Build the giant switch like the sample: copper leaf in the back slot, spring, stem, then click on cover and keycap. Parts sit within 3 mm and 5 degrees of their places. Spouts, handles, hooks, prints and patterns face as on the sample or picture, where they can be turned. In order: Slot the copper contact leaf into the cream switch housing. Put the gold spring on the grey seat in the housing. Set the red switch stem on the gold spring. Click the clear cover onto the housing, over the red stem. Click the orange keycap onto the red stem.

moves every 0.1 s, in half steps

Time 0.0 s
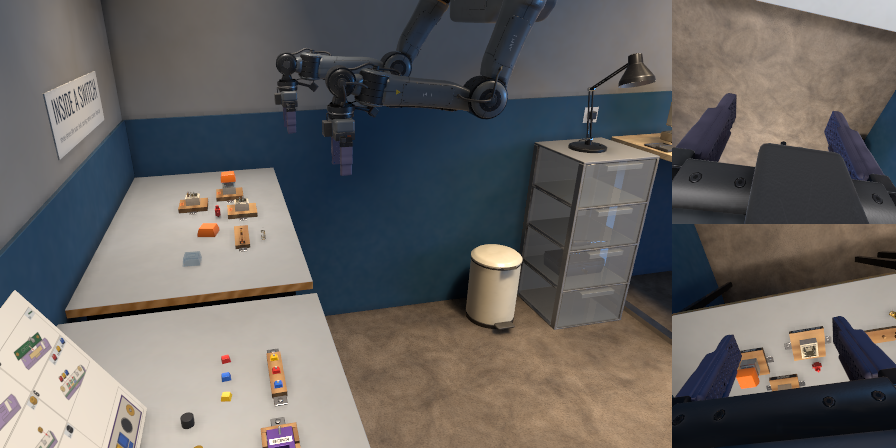C523 R459592680500600500520500402094e549542689 L501592562500600500480500598094e591549570

hold
B500500502
B501500508
B502501516
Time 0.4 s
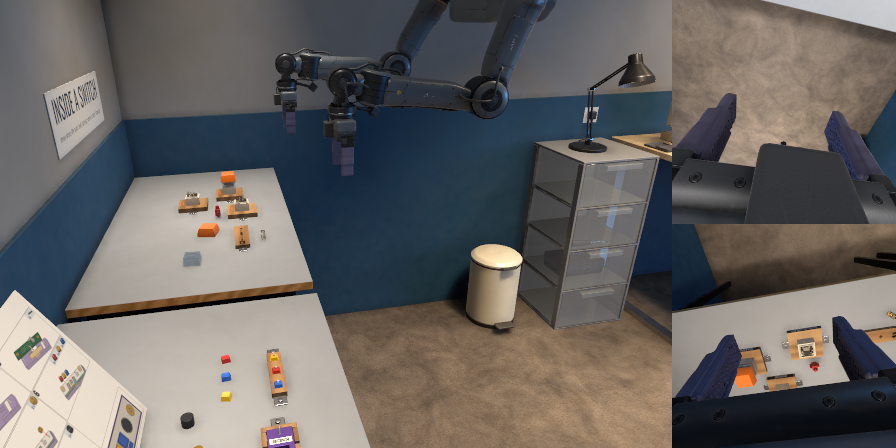C523 R458592678500600500522500402094e548542688 L502592561500600500478500598094e591549570

B503501524
B504501531
B506501538
B507502545
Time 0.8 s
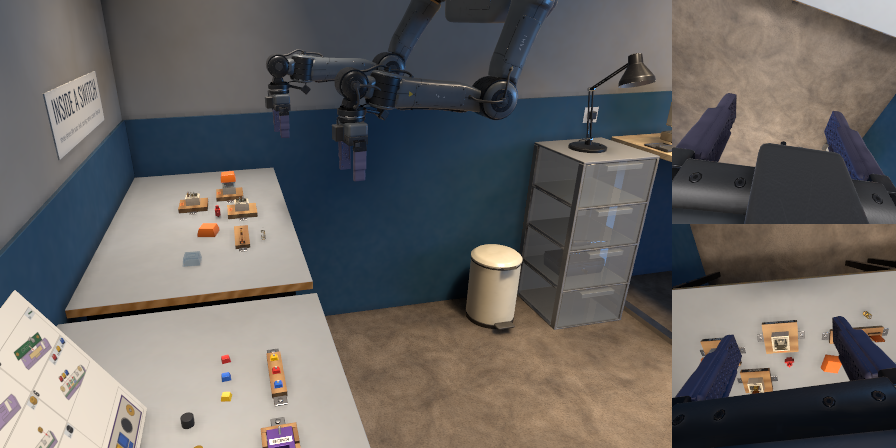C523 R452592660500600500532500405094e542542681 L509592549500600500468500595094e596549567

B507502551
B507503557
B508503562
B509503567
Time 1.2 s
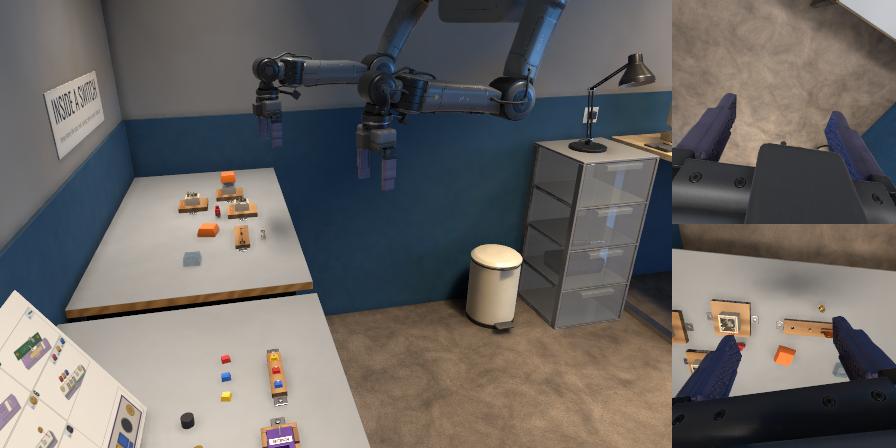C523 R447592629500600500549500413094e532542666 L523592529500600500451500587094e605549564

B509503572
B510503575
B510503577
B511504579
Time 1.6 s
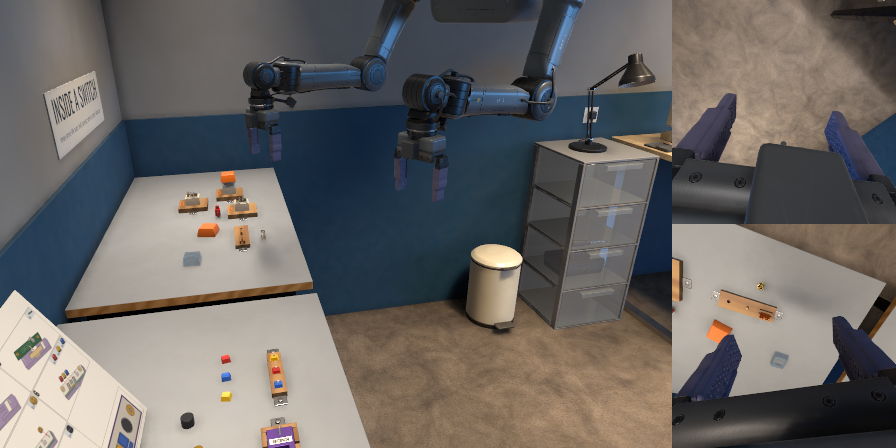C523 R449592593500600500565500424094e523542645 L543592511500600500435500576094e617549561

B511504581
B511504581
B510503581
B510503580
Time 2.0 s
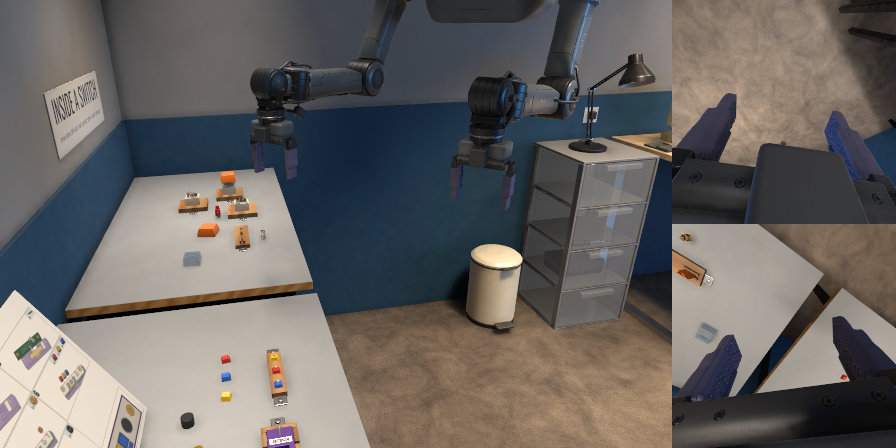C523 R462592546500600500584500446094e519542619 L576592493500600500416500554094e631549562

B510503578
B510504575
B510504572
B509503568
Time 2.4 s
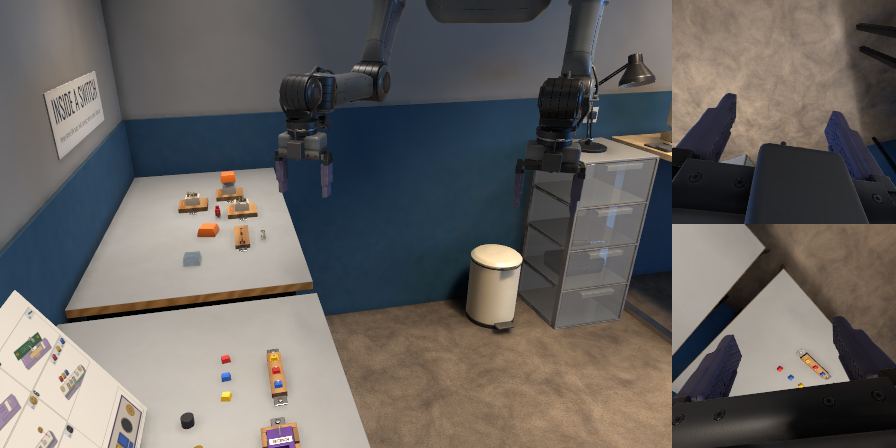C523 R480592514500600500593500464094e522542595 L602592486500600500407500536094e644549566

B508502563
B508502559
B507502553
B506502546
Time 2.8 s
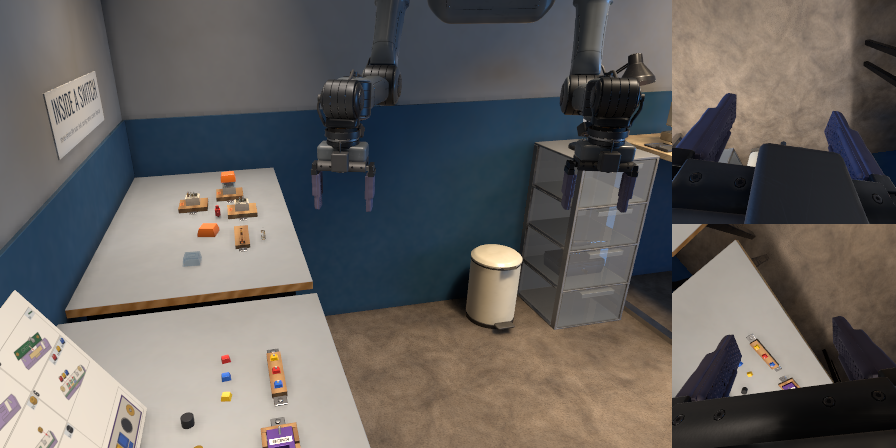C523 R504591488500600500599500483094e527542577 L629592485500600500401500517094e653549571

B505502539
B505501533
B504501526
B502501518
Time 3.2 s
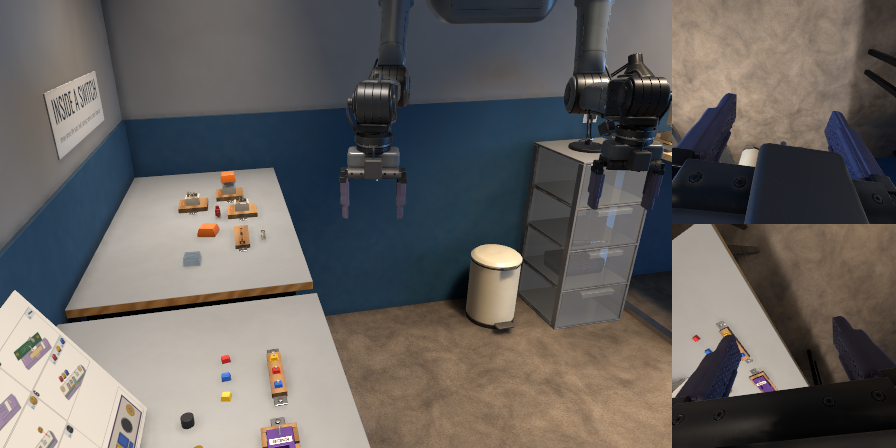C523 R516591477500600500600500493094e532542567 L641592486500600500400500507094e658549574

B501500510
hold
hold
hold
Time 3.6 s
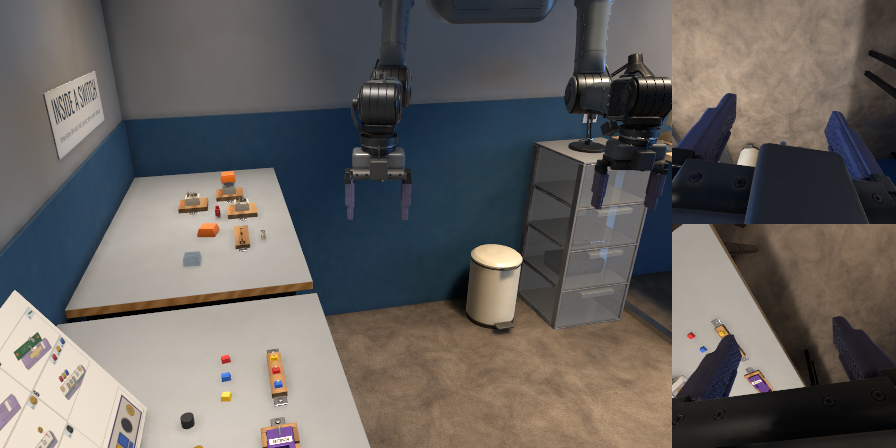C523 R518592477500600500600500494094e533542566 L642592487500600500400500506094e658549575

hold
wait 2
R500504500 L500504500
R500514500e500514500 L500514500e500514500
R500526500e500528500 L500526500e500528500
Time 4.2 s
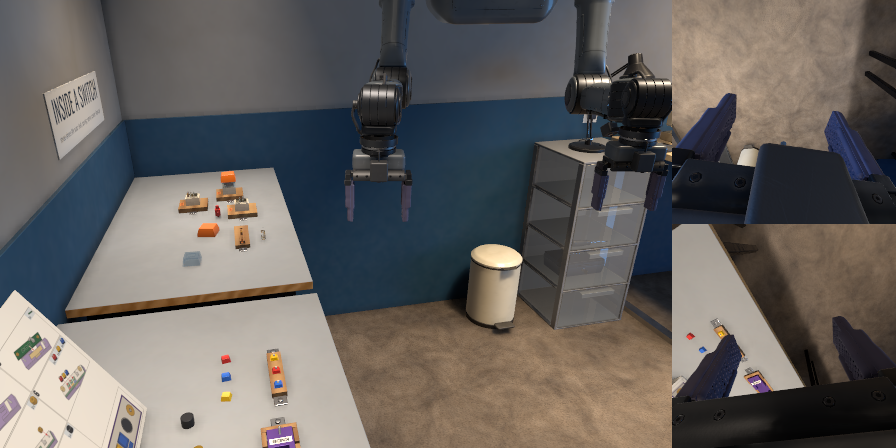C523 R518593476500600500600500494094e533543566 L643594487500600500400500506094e658550575

R499534502e500538500 L499534502e500538500
R500542500e500540500 L500542500e500540500
R500552500e500542500 L500552500e499542502
R500550500e500542500 L500550500e499542502
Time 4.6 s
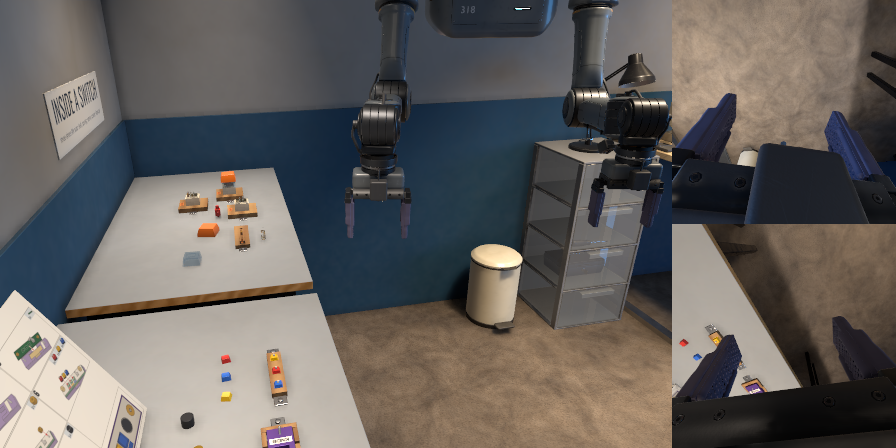C523 R518601477500600500600500494094e533552566 L643602487500600500400500506094e658559575

R500544500e500542500 L500542500e500542500
R500540500e500540500 L500540500e500540500
R500540500e500540500 L500540500e500540500
R500540500e500540500 L500542500e500540500
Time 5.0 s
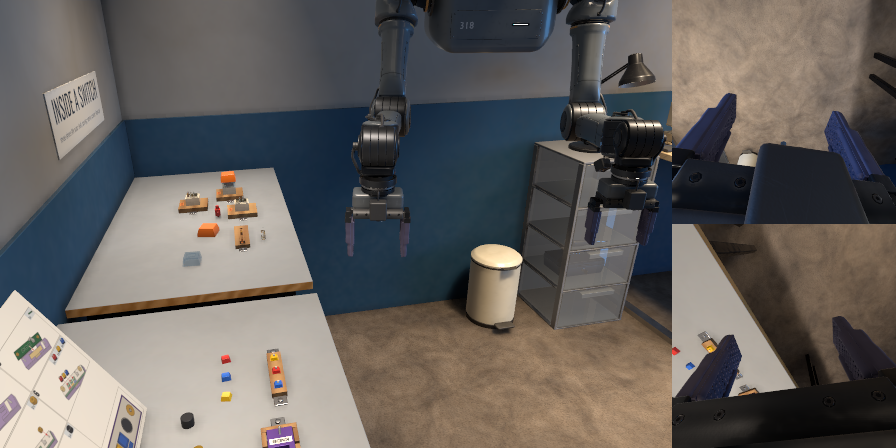C523 R518612477500600500600500494094e533561566 L643613487500600500400500506094e658568575

R500538500e500540500 L500538500e500540500
R500538500e500540500 L500538500e500540500
R500540500e500540500 L500540500e500540500
R500538500e500540500 L500538500e500540500
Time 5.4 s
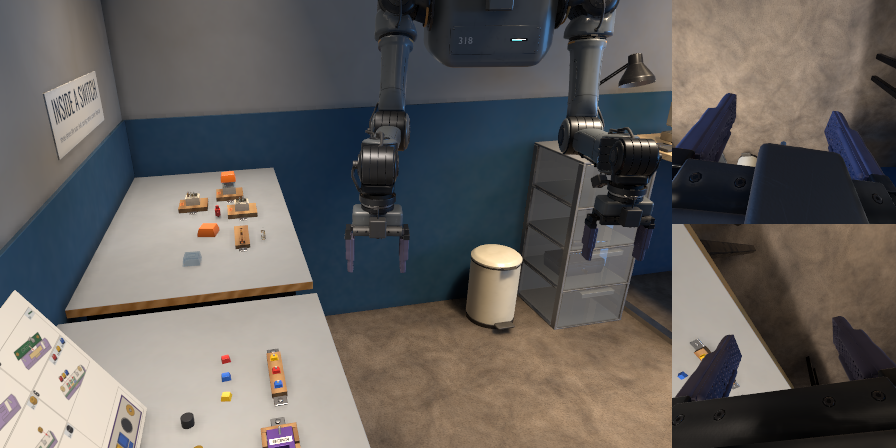C523 R518621477500600500600500494094e533570566 L642622487500600500400500506094e658577575

R500538500e500540500 L500538500e500540500
R500540500e500540500 L500540500e500540500
R500542500e500540500 L500540500e500540500
R500540500e500540500 L500540500e500540500
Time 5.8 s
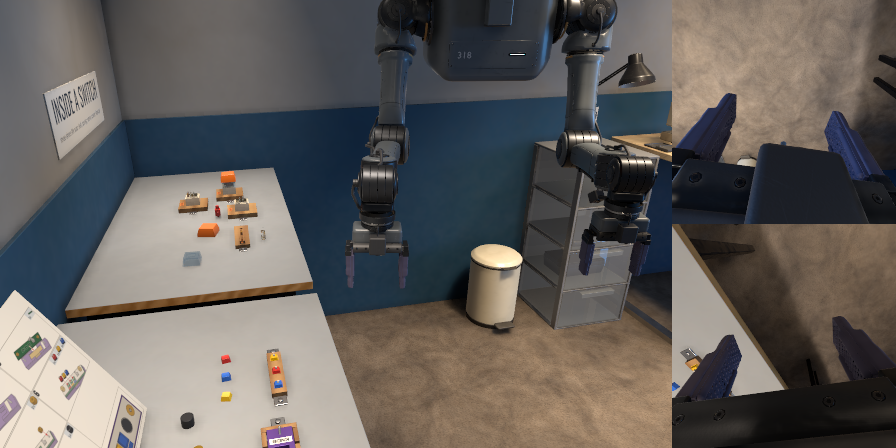C523 R518630477500600500600500494094e533579566 L642631487500600500400500506094e658586575

R501538498e500540500 L500540500e500540500
R501538498e500540500 L500538500e500540500
R500534500e500540500 L500532500e500540500
R499524502e500536500 L500522500e501536498
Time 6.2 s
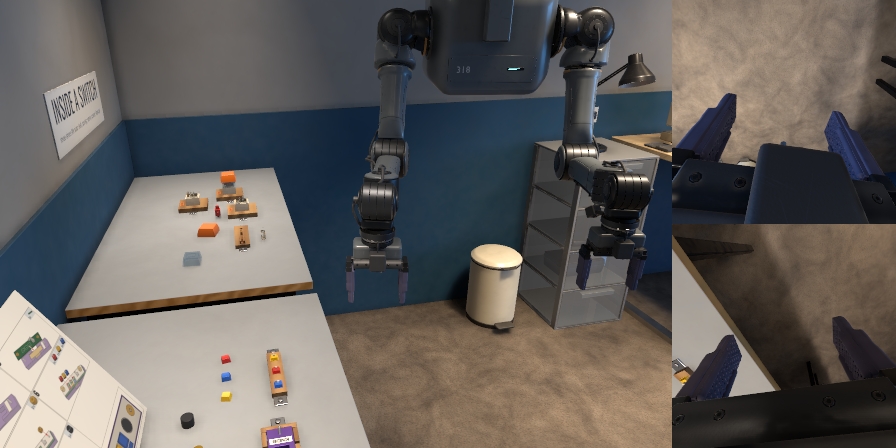C523 R518639477500600500600500494094e533588566 L643639487500600500400500506094e658595575

Re500520500 L500512500e501520498
R500502500
hold
hold
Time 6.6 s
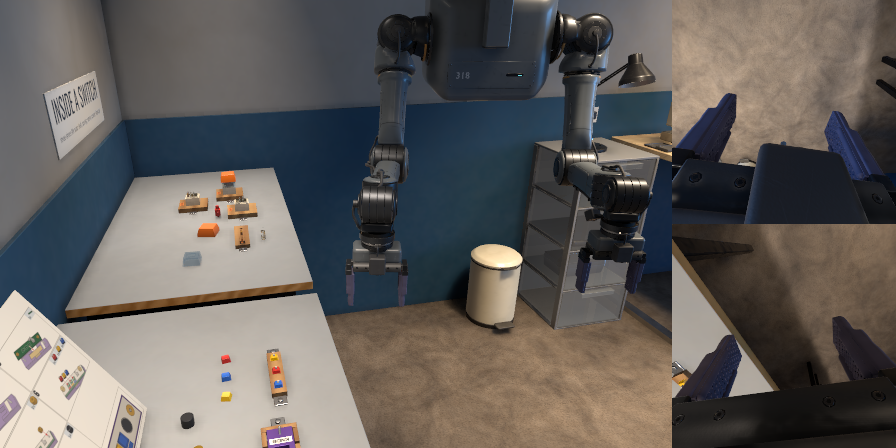C523 R518640477500600500600500494094e533590566 L643640487500600500400500506094e659598575

hold
R497500501499498502460
R489500511493486506460
R476500523488472508460
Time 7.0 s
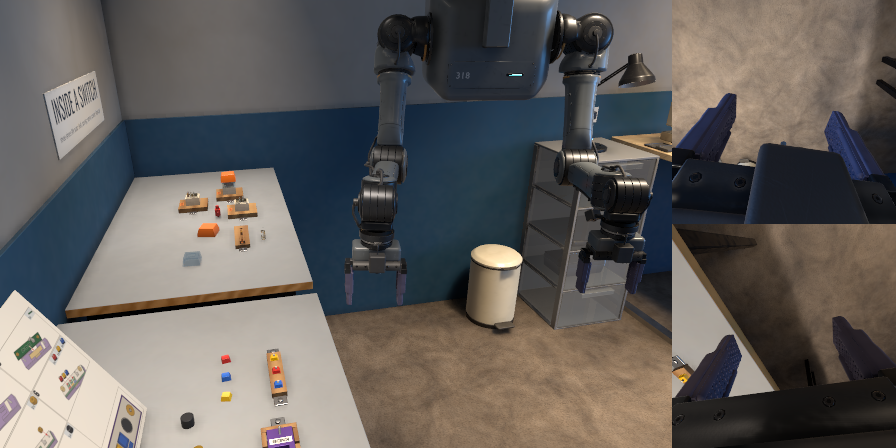C523 R516640478497600496600503502094e532592568 L643641486500600500400500506094e659598575

R462500543487466510500
R450498558489464511460
R441498569492464510462
R435498578495464509500 L500500500
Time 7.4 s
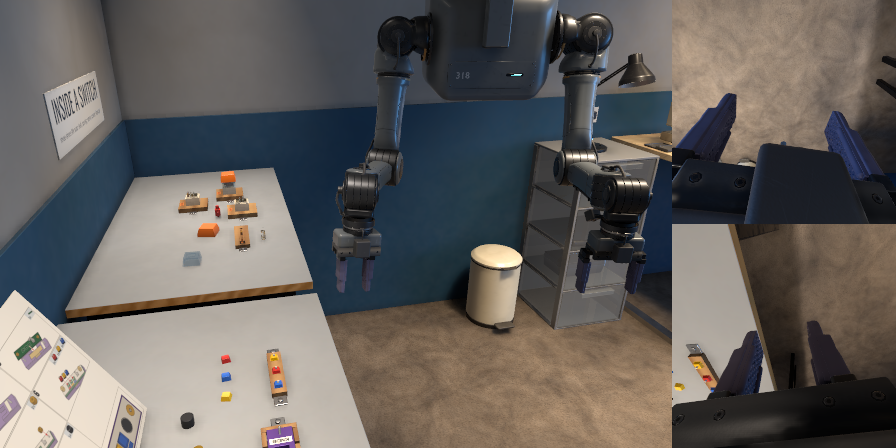C523 R504639492492599487595512528040e531597583 L643641487500600500400500506094e659598575

R433500584497466507500
R431500585499466508500
R431498585501466509500
R430498587501468509500
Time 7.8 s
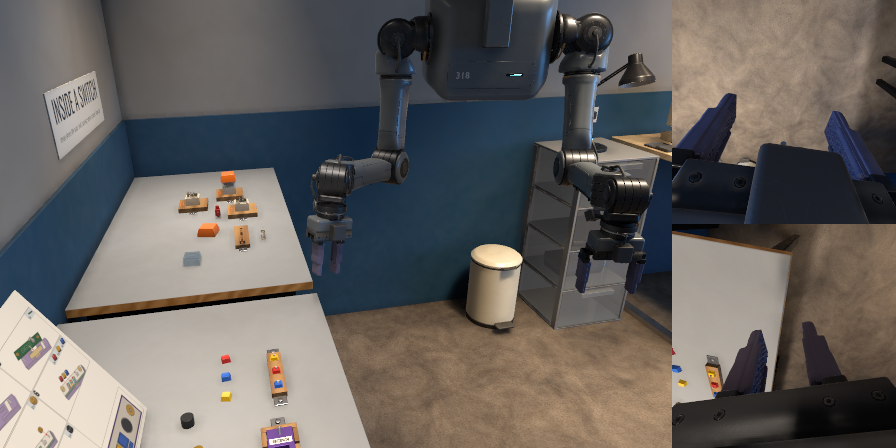C523 R489639511490598484584518552038e536601596 L643641487500600500400500506094e659598575

R430500587502470507500
R431498585502470507500
R431498585503468508500
R431498585504468506500
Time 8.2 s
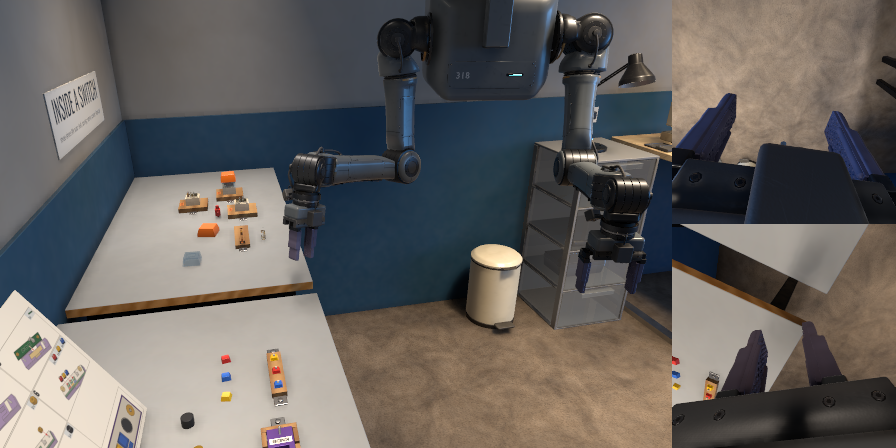C523 R473638530489598482568521571038e544601598 L643641487500600500400500506094e659598575

R430498587504470506500
R430500587504470506500
R432500587507470505500
R432500587507470505500
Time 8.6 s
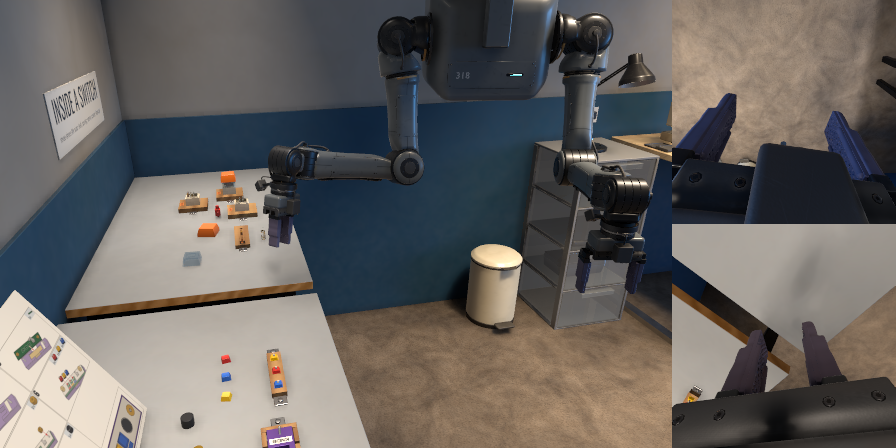C523 R460638547489598483551520584038e545599589 L643641487500600500400500506094e659598575

R430500587507468505500
R430500587507468505500
R429502588507466503500
R432502587510466502500
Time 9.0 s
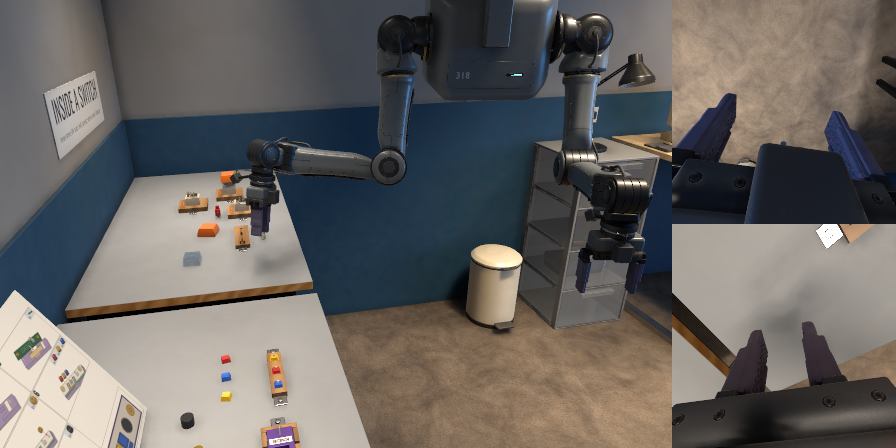C523 R443639569491598485525517596038e534597582 L643641487500600500400500506094e659598575

R432502587510466502500
R435504584511464500500
R442506578513464499500
R450508569514464497500
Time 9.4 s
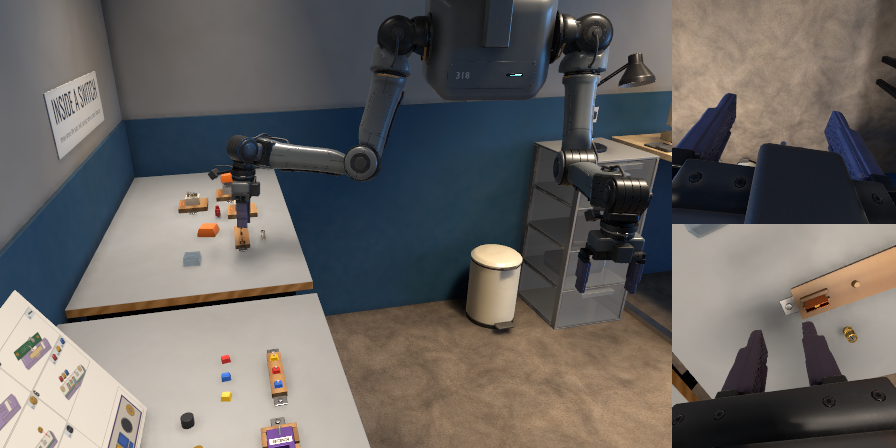C523 R429640587495600492497508600038e517596587 L642641487500600500400500506094e658598575

R464512555516466493500
R477514538516470493500
R489516517508482495500
R498518506503494499500
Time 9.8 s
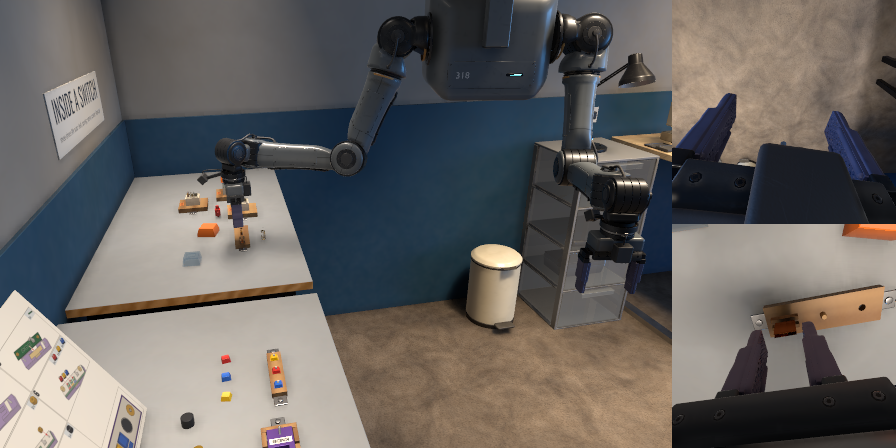C523 R425643594501600500479500598038e507594595 L642641487500600500400500506094e659598575

R500512500
hold
hold
R501500498
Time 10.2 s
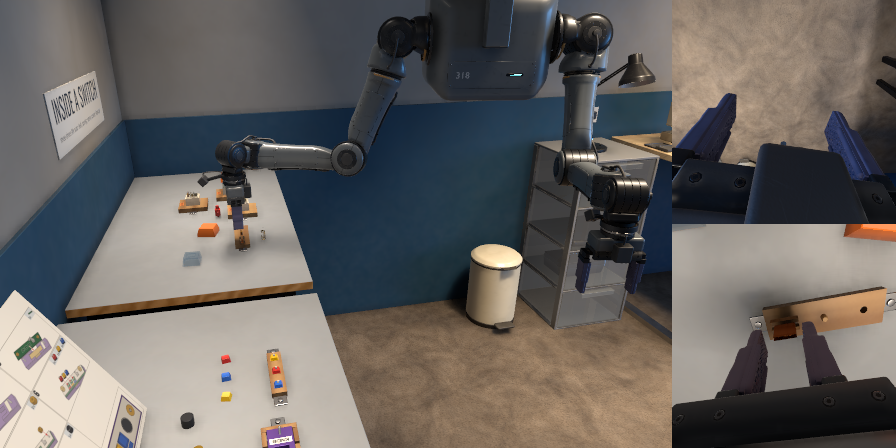C523 R425644594500600500479500598038e507594597 L642641487500600500400500506094e659598575

hold
R500508500
R498520499
R500526500
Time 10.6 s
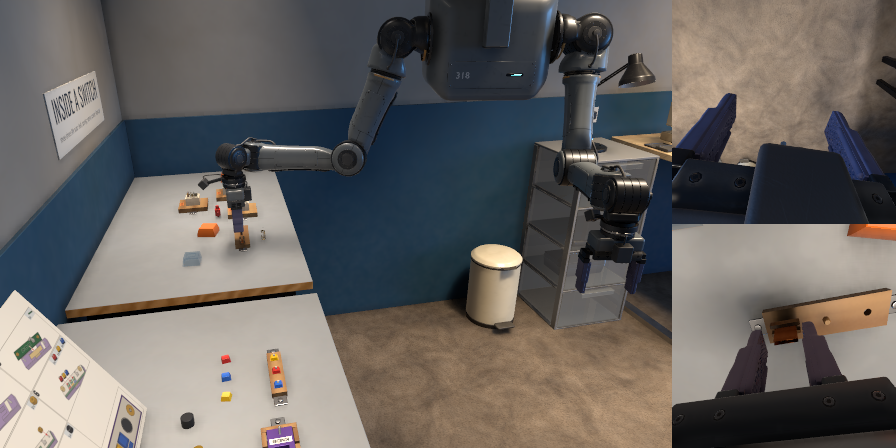C523 R425646594500600500480500598038e508595599 L643641487500600500400500506094e659598575

R500522500
R500514500500500500482
hold
R500502500
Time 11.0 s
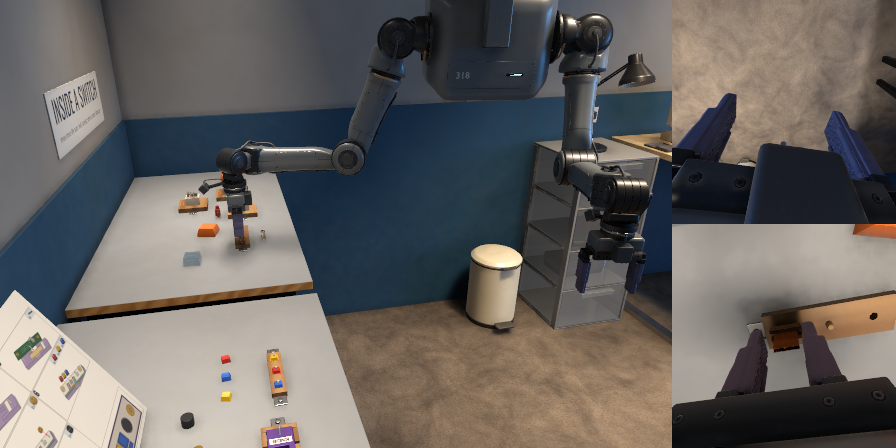C523 R425650594500600500479500598038e508595601 L643641487500600500400500506094e659598575

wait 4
R500500500500500500494
hold
hold
R500486500
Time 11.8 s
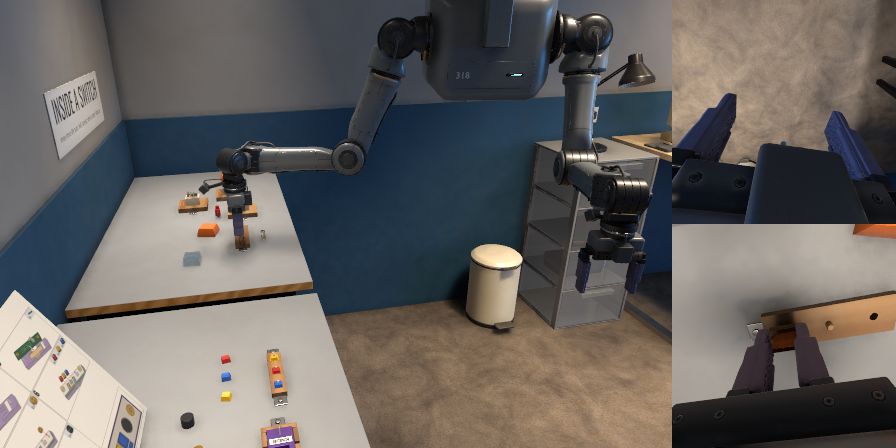C523 R425649594500600500480500598025e508595601 L643641487500600500400500506094e659598575

R499472504
R494462521
R489456545
R484460569
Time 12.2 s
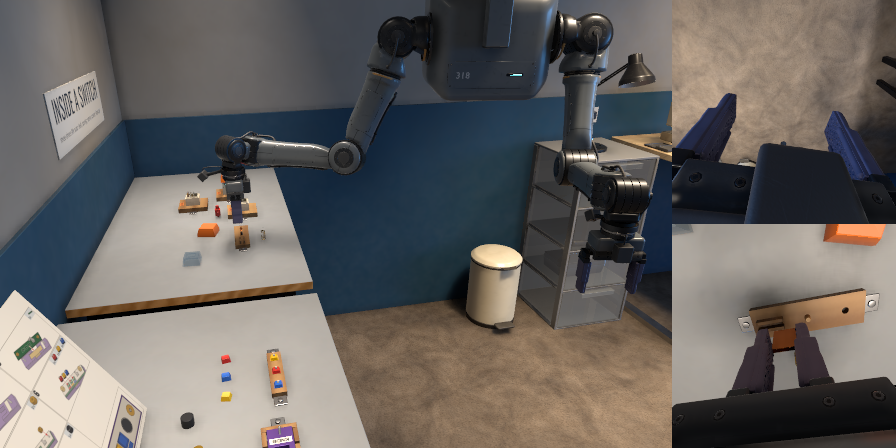C523 R423641601500600500480500598025e506594596 L643641487500600500400500506094e659598575

R481470587
R480478597
R479482599
R478486596
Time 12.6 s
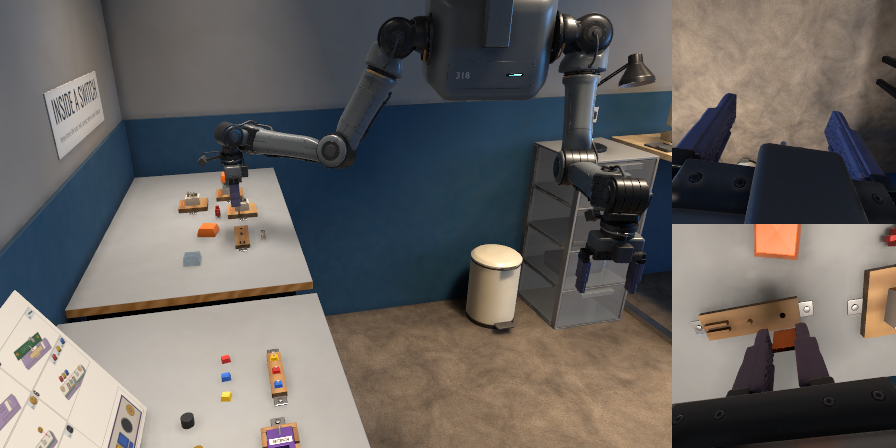C523 R419636619500600500479500598025e499591601 L643641487500600500400500506094e658598575

R478490596
R477492598
R477494598
R477498598
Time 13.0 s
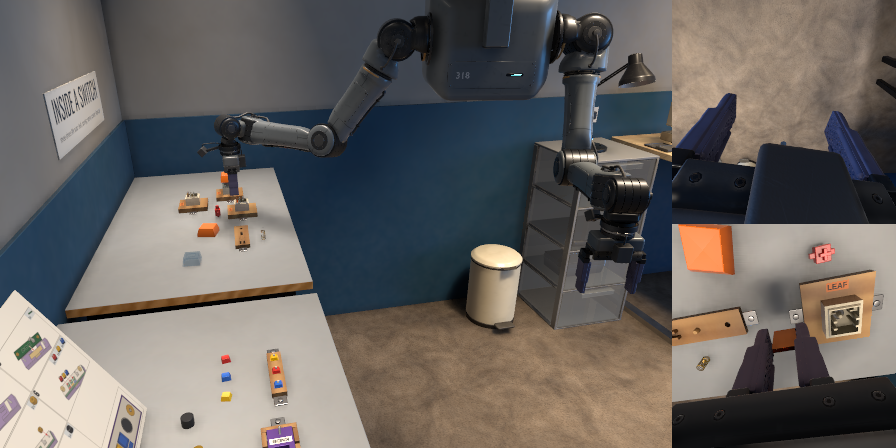C523 R413635644500600500480500598025e492586615 L643641487500600500400500506094e659598575

R480502595e472462588
R484510580e477458588
R486516559e486462576
R493522529e496474550
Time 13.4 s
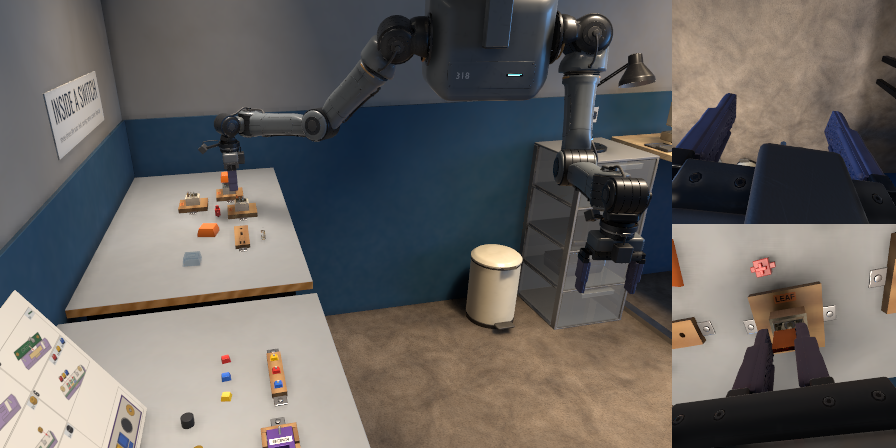C523 R410637660500600500480500598025e487577634 L642641487500600500400500506094e658598575

R499520508e501488526
R501514498
hold
hold
hold
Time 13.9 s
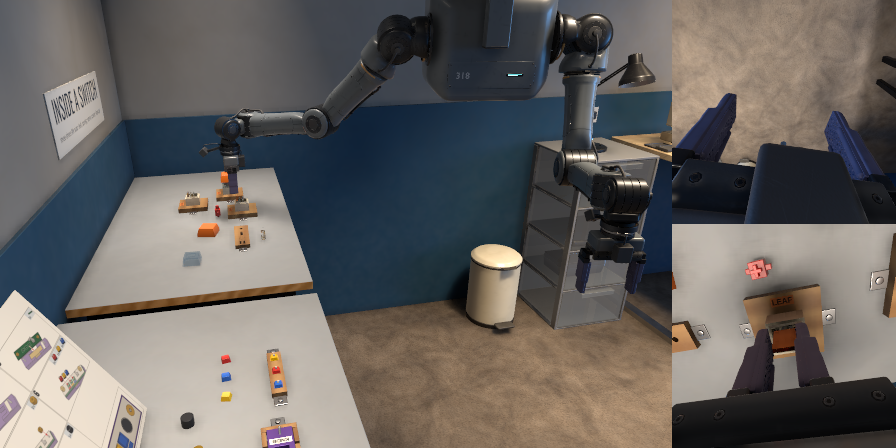C523 R410640660500600500480500598025e487576637 L642641487500600500400500506094e659598575

hold
R500502500
R499506502500502500500
R499508502e499492513
R500510500
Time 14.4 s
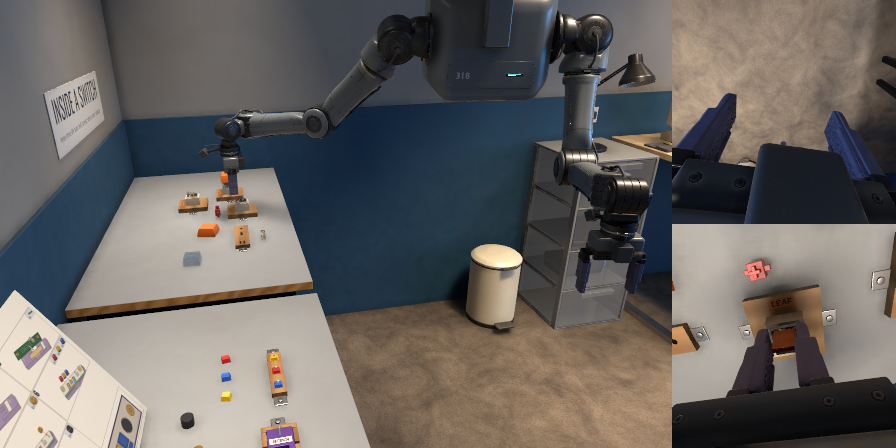C523 R410641660500600500480500598025e487575639 L643641487500600500400500506094e659598575

R500510500
R500512500
R500512500
R500512500
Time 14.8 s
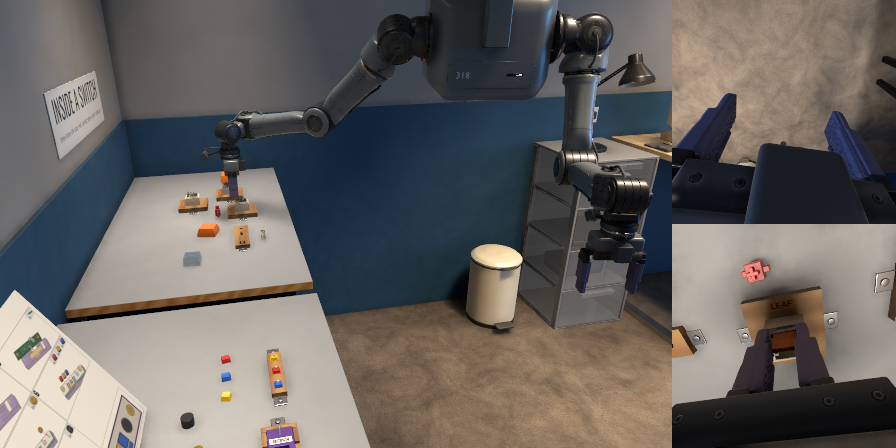C523 R410643660500600500480500598025e487575640 L643641487500600500400500506094e659598575

R500512500
R500512500
R500512500e499496508
R500514500e500494511
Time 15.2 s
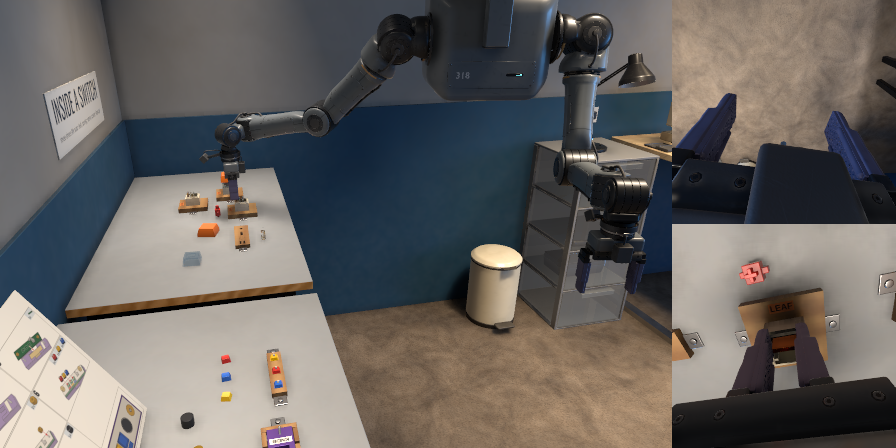C523 R410646660500600500480500598025e487574641 L643641487500600500400500506094e659598575

R500514500e500496506
R500514500e500496504
R500514500e500496506
R500510500
